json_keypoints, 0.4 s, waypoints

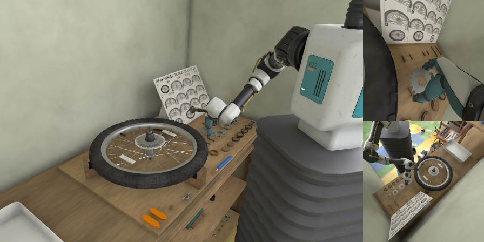R 128 -539 853, -5 -8 -100, -28 -96 9, 83, tips 15 -1 125, 24 96 125, 6 97 125, -9 41 59, -21 40 53. Base. Camera 561 524 1477, -24 -86 -45, -97 24 4
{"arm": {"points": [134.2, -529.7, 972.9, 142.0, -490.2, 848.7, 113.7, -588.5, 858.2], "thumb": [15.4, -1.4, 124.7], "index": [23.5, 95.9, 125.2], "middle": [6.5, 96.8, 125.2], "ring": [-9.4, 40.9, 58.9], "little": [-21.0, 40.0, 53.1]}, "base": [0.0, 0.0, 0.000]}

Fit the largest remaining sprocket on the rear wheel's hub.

{"arm": {"points": [202.2, -519.2, 1028.8, 190.0, -503.5, 902.6, 181.4, -588.4, 923.4], "thumb": [15.4, 4.8, 125.3], "index": [23.5, 93.0, 126.2], "middle": [6.5, 93.0, 125.3], "ring": [-10.4, 41.3, 58.3], "little": [-21.0, 40.9, 52.3]}}
